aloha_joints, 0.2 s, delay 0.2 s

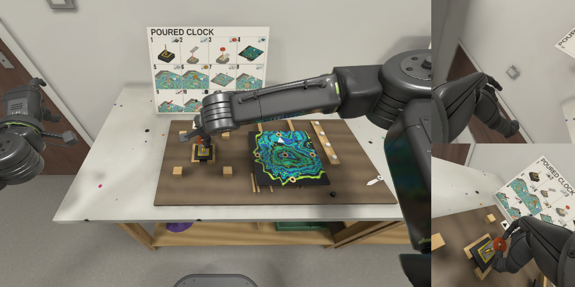R joints 100 20 -106 111 56 -64 82, 491 37 83, 1 0 -100, 94 35 1, 14, tips 15 20 91, 15 56 92, 5 38 52, -9 36 47, -18 35 42. L joints 115 95 -126 135 -15 -62 99, 505 407 214, 77 28 -57, -54 -20 -82, 46, tips 12 1 101, 12 -79 103, 5 -37 62, -8 -34 55, -18 -33 51. Torso joints 683. Base. Head 0 50. Camera 130 2 498, 64 0 -77, 0 -100 0
[2.010, 1.658, -2.206, 2.353, -0.269, -1.074, 1.725, 0.57, 0.012, 0.001, 0.101, 0.012, -0.079, 0.103, 0.005, -0.037, 0.062, -0.008, -0.034, 0.055, -0.018, -0.033, 0.051, 1.741, 0.357, -1.856, 1.931, 0.970, -1.124, 1.426, 0.18, 0.015, 0.020, 0.091, 0.015, 0.056, 0.092, 0.005, 0.038, 0.052, -0.009, 0.036, 0.047, -0.018, 0.035, 0.042, 0.683, 0.000, 0.000, 0.000, -0.001, 0.873]

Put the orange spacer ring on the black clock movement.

[2.010, 1.658, -2.206, 2.353, -0.269, -1.074, 1.725, 0.57, 0.012, 0.000, 0.101, 0.012, -0.079, 0.103, 0.005, -0.036, 0.063, -0.008, -0.034, 0.056, -0.018, -0.033, 0.050, 1.716, 0.355, -1.869, 1.927, 0.938, -1.117, 1.437, 0.00, 0.015, 0.026, 0.089, 0.016, 0.048, 0.089, 0.005, 0.038, 0.052, -0.009, 0.036, 0.047, -0.018, 0.035, 0.042, 0.683, 0.000, 0.000, 0.000, 0.000, 0.872]
